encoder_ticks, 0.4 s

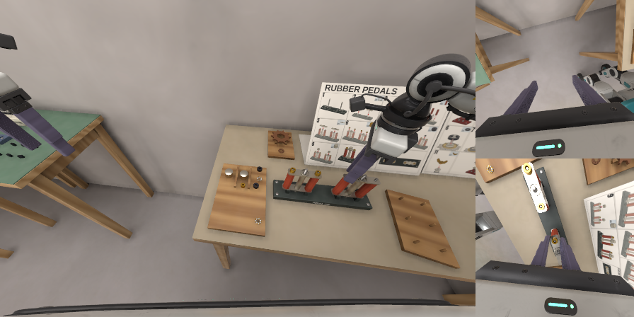R joints 100 68 -95 113 -85 93 171, 410 -328 132, 0 0 -100, 81 -59 0, 27. L joints -34 114 41 91 110 -94 4, 434 453 229, 0 0 -100, -22 -98 0, 92. Torso joints 379. Base. Head -1 48. Camera 149 -1 496, 67 -1 -75, -2 -100 0
3184,2826,971,3329,1081,3105,3988,27,1657,3346,2519,3079,3296,980,2090,92,379,0,0,2048,2037,2597

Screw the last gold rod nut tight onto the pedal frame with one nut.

3240,2773,992,3312,1139,3161,3852,27,1656,3345,2519,3079,3296,981,2090,92,380,0,0,2048,2038,2597
